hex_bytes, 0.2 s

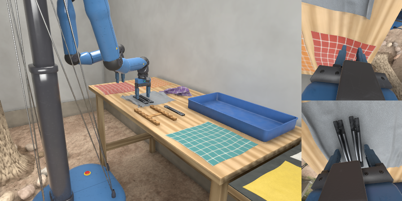R -47 450 1402, -1 100 -1, 84 1 54, 73. L -215 386 1555, 0 100 1, -84 0 -54, 33. Base. Camera 478, 0 32 95, 100 -1 0

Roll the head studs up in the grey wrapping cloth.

7FE800851800800800385800800800800800800A60800800800
